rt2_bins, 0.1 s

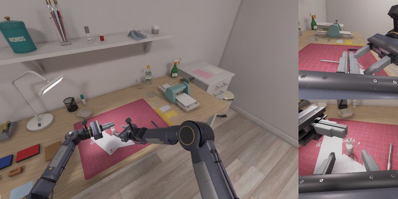R 529 329 830, 34 82 -46, 92 -38 0, 63. L 536 378 867, 68 -73 -4, -73 -68 -1, 3. Camera 56 23 1500, 76 18 -62, 23 -97 0

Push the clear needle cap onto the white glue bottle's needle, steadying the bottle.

0 130 133 123 128 128 128 115 126 130 125 128 127 128 255
